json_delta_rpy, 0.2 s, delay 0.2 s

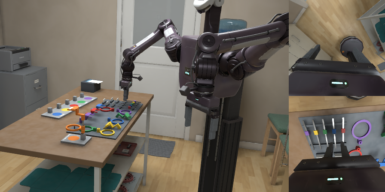R 158 -601 76, 3 -2 -100, 69 72 0, 24. L 424 374 272, 0 0 -100, 0 -100 0, 110. Base. Camera 1118 1087 661, -53 -80 -28, -84 53 5

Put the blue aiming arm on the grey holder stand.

{"right": {"position": {"x": -0.3, "y": 0.2, "z": 0.2}}, "left": {"position": {"x": -0.3, "y": 0.0, "z": 0.2}}}
